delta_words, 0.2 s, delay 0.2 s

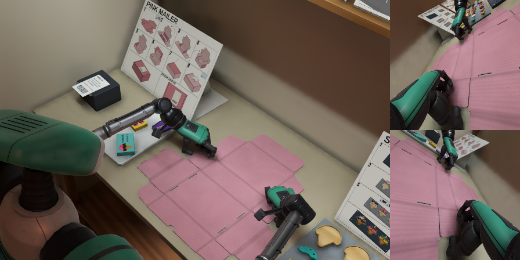R 228 1249 989, -3 99 16, -21 -17 96, 30, tips 14 15 107, 16 78 107, 6 44 74, -10 40 66, -22 39 59. L 16 1249 1220, 16 99 -4, -94 16 31, 31, tips 13 -15 107, 16 -78 108, 6 -43 74, -10 -40 66, -22 -39 60. Base. Camera 1250, 0 68 73, 100 0 0

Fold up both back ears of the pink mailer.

R left 16 up 15 near 12 cw 1 tipleft 1 close 14t507503499i500500500m500500501r500500500l500500500 L left 3 up 15 near 28 ccw 1 close 14t508496499i500500500m500500500r500500499l500500500 B500500500
